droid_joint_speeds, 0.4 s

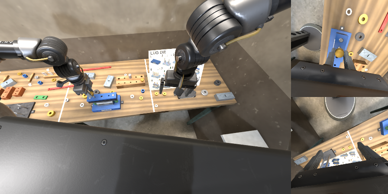R joints 121 11 -113 131 -58 13 -152, 375 -96 298, 0 0 -100, 0 100 0, 110. L joints 100 60 -117 127 -73 -7 79, 388 380 173, 0 1 -100, 97 24 0, 26. Torso joints 872. Base. Camera 116 8 699, 48 6 -88, 12 -99 0

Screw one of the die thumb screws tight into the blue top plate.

[0.00, 0.00, 0.00, -0.01, 0.00, 0.00, -0.01, 0.00, -0.10, -0.02, -0.01, -0.06, 0.06, -0.08, -0.05, 1.00, 0.000, 0.000, 0.000, 0.000]
